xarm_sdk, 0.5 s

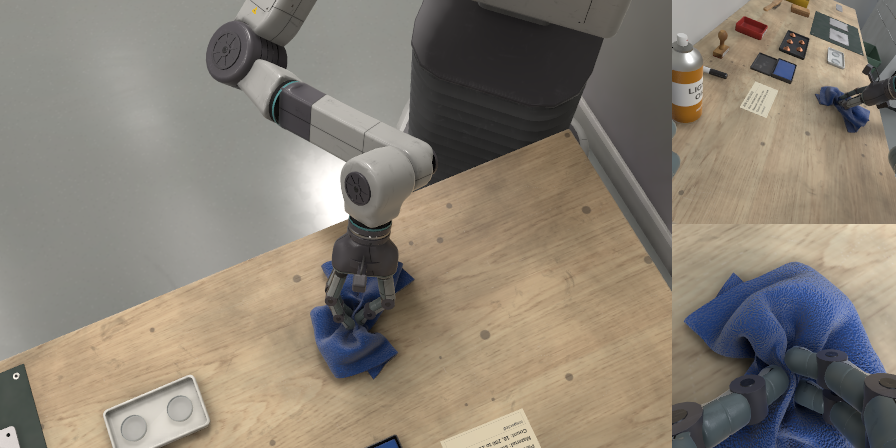R 656 -49 922, 54 7 -84, 25 -96 8, 0, tips 0 -6 142, 12 9 145, -12 12 146. L 469 413 1185, 66 -60 -45, -55 -79 26, 126, tips 0 75 145, 12 -74 147, -12 -74 147. Camera 999 124 2125, -36 -20 -91, -38 93 -5
right.set_servo_cartesian([655.8, -48.6, 922.5, 174.4, -32.8, 17.6])
right.set_gripper_position(0)
right.move_thumb(0.0, -5.8, 141.9)
right.move_index(11.5, 8.5, 145.3)
right.move_middle(-11.5, 12.3, 145.8)
left.set_servo_cartesian([469.1, 412.7, 1185.3, 150.4, -58.9, -8.9])
left.set_gripper_position(850)
left.move_thumb(0.0, 75.2, 145.4)
left.move_index(11.5, -74.1, 146.5)
left.move_middle(-11.5, -74.1, 146.5)

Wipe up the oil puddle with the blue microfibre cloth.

right.set_servo_cartesian([708.8, -40.7, 916.9, 174.8, -32.5, 17.6])
right.move_thumb(0.0, 10.6, 132.9)
right.move_index(11.5, -8.4, 137.1)
right.move_middle(-11.5, -4.3, 138.6)
left.set_servo_cartesian([469.8, 413.1, 1185.1, 150.5, -58.9, -9.0])
